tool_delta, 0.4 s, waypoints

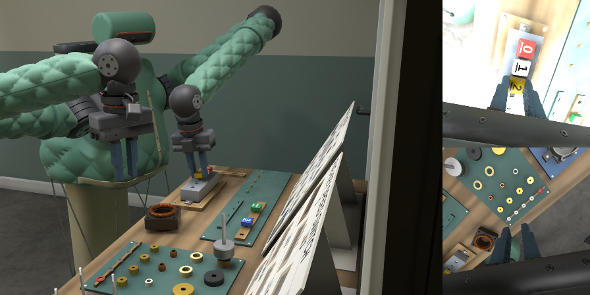R -190 293 828, 0 100 0, -76 0 -65, 18. L -67 428 1191, 14 99 7, 94 -11 -32, 23. Camera 491, 0 29 96, 100 1 0

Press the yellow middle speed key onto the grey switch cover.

R500500500 L499500504508491501489
